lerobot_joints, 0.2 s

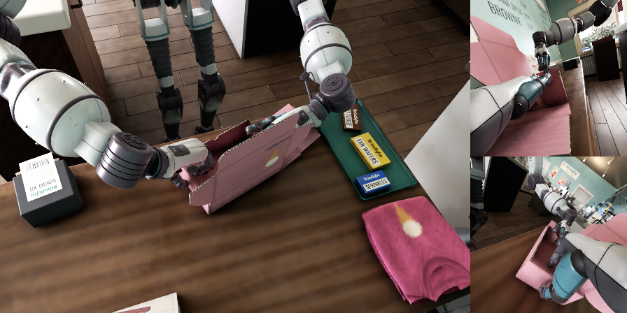R joints 59 45 -59 82 106 -69 -82, 662 -197 55, 5 15 -99, -18 97 14, 24, tips 22 26 153, 22 88 154, 9 54 92. L joints 30 23 -26 85 88 -64 -54, 615 27 -12, -11 -49 -86, -39 82 -42, 37, tips 72 -127 93, 37 -177 119, 7 -191 123. Torso joints 550. Base. Camera 1097 -327 835, -48 26 -84, 42 91 4
{"right_j1.pos": 59.0, "right_j2.pos": 45.2, "right_j3.pos": -59.1, "right_j4.pos": 81.6, "right_j5.pos": 106.3, "right_j6.pos": -69.2, "right_j7.pos": -82.5, "right_grip.pos": 21, "right_thumb_x.pos": 21.6, "right_thumb_y.pos": 25.9, "right_thumb_z.pos": 152.7, "right_index_x.pos": 22.2, "right_index_y.pos": 87.6, "right_index_z.pos": 154.4, "right_middle_x.pos": 8.9, "right_middle_y.pos": 54.0, "right_middle_z.pos": 92.0, "left_j1.pos": 30.5, "left_j2.pos": 23.3, "left_j3.pos": -26.5, "left_j4.pos": 84.8, "left_j5.pos": 87.9, "left_j6.pos": -63.6, "left_j7.pos": -54.1, "left_grip.pos": 31, "left_thumb_x.pos": 71.9, "left_thumb_y.pos": -127.4, "left_thumb_z.pos": 93.0, "left_index_x.pos": 37.4, "left_index_y.pos": -177.2, "left_index_z.pos": 119.0, "left_middle_x.pos": 6.9, "left_middle_y.pos": -191.5, "left_middle_z.pos": 123.1, "t1.pos": 550.3, "forward.pos": 0.0, "left.pos": 0.0, "turn_left.pos": 0.0}

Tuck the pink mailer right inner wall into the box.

{"right_j1.pos": 61.7, "right_j2.pos": 45.4, "right_j3.pos": -63.1, "right_j4.pos": 83.4, "right_j5.pos": 100.7, "right_j6.pos": -68.1, "right_j7.pos": -78.3, "right_grip.pos": 15, "right_thumb_x.pos": 21.6, "right_thumb_y.pos": 30.1, "right_thumb_z.pos": 152.2, "right_index_x.pos": 22.2, "right_index_y.pos": 82.6, "right_index_z.pos": 154.4, "right_middle_x.pos": 8.9, "right_middle_y.pos": 54.0, "right_middle_z.pos": 89.5, "left_j1.pos": 30.8, "left_j2.pos": 23.2, "left_j3.pos": -26.9, "left_j4.pos": 84.1, "left_j5.pos": 87.4, "left_j6.pos": -63.9, "left_j7.pos": -53.2, "left_grip.pos": 30, "left_thumb_x.pos": 72.3, "left_thumb_y.pos": -126.8, "left_thumb_z.pos": 94.4, "left_index_x.pos": 37.4, "left_index_y.pos": -176.9, "left_index_z.pos": 119.2, "left_middle_x.pos": 4.9, "left_middle_y.pos": -187.5, "left_middle_z.pos": 127.0, "t1.pos": 549.5, "forward.pos": 0.0, "left.pos": 0.0, "turn_left.pos": 0.0}
